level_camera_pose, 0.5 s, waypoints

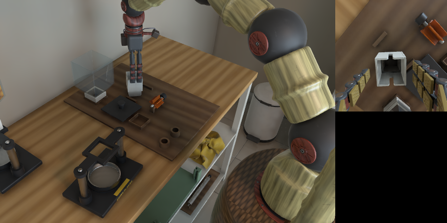R -87 740 1089, 0 100 -1, 21 -1 -98, 84. Camera 1674, 4 65 76, 100 -6 0
R478685522500600499521499402084

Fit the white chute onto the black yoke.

R478690522500600499521499402051
